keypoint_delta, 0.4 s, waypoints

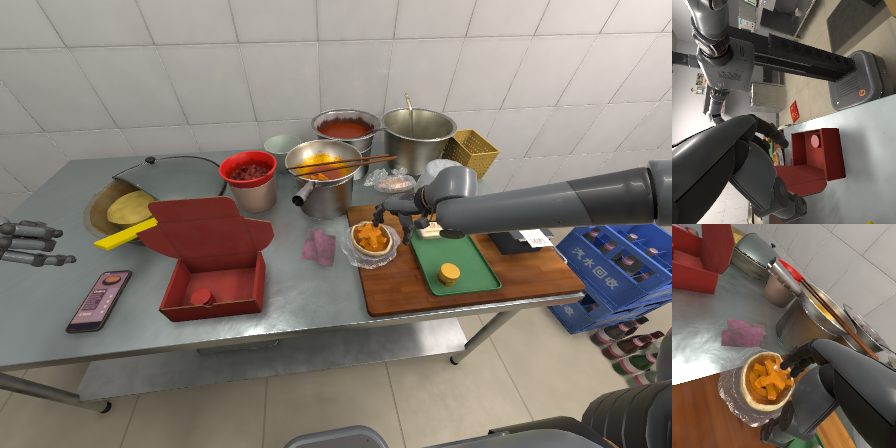R 150 497 457, 0 100 0, -66 0 75, 76, tips 16 1 123, 28 93 125, 6 93 125, -13 41 66. L -540 381 314, 40 76 51, -79 1 61, 47, tips 16 -3 123, 27 -89 125, 6 -44 75, -13 -40 66. Base. Head -8 46. Camera 626, 0 72 69, 100 0 0

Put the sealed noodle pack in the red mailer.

R628513565465501475538501524t500500500i500500500m500500500r500500500 L500500500496500503503500497t500501500i500500500m500500500r500500500 B500500500
